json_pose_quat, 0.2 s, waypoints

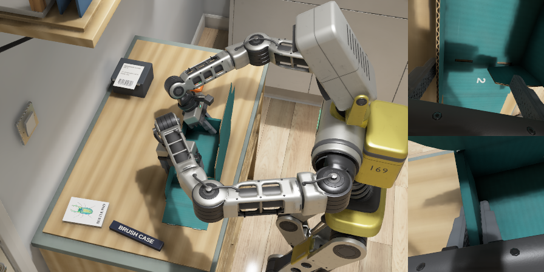R 436 -121 34, -58 -3 -81, -7 100 1, 14. L 467 98 72, -21 0 -98, -98 -1 21, 101. Base. Camera 146 1031 1452, 17 -61 -78, -96 -27 0
{"right": {"position": [0.436, -0.121, 0.034], "rotation": [0.307, 0.036, -0.951, 0.006], "gripper": 0.014}, "left": {"position": [0.467, 0.098, 0.072], "rotation": [0.075, 0.705, -0.701, -0.075], "gripper": 0.101}, "base": [0.000, 0.000, 0.000]}

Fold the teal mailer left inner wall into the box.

{"right": {"position": [0.435, -0.123, 0.022], "rotation": [0.321, 0.036, -0.946, 0.006], "gripper": 0.024}, "left": {"position": [0.467, 0.097, 0.065], "rotation": [0.073, 0.706, -0.701, -0.073]}}
